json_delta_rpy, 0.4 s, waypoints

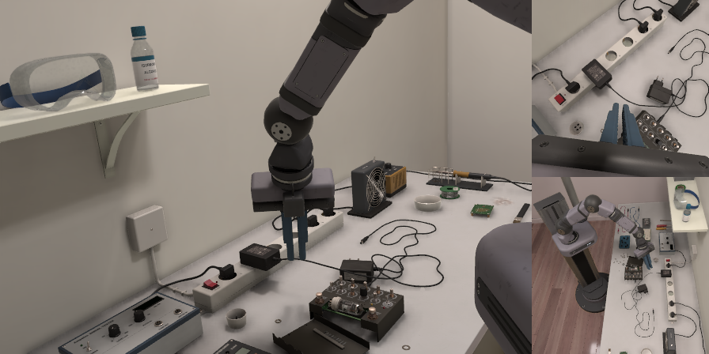R 485 352 781, 37 3 -93, 2 -100 -3, 9. Camera -329 332 1161, 96 7 -28, 4 -99 -10

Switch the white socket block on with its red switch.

{"arm": {"position": {"x": 2.3, "y": 85.7, "z": 1.2}, "rotation": {"roll": 2.7, "pitch": -2.7, "yaw": 25.7}, "grip": 0.00}}
